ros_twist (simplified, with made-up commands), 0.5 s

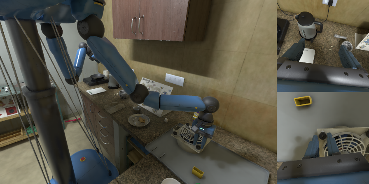R 309 -712 840, 0 0 -100, 3 100 0, 25. L 513 338 1087, 70 -12 -71, -16 -99 0, 94. Base. Camera -283 -775 1326, 73 57 -39, 63 -78 3

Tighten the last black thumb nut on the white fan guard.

right_twist: {linear: {x: 0.000, y: -0.001, z: -0.037}, angular: {x: 0.00, y: 0.00, z: 0.54}}
right_gripper: {position: 0.025}
left_twist: {linear: {x: 0.000, y: 0.000, z: 0.000}, angular: {x: 0.00, y: 0.00, z: 0.00}}
left_gripper: {position: 0.094}
cmd_vel: {linear: {x: 0.000, y: 0.000}, angular: {z: 0.000}}
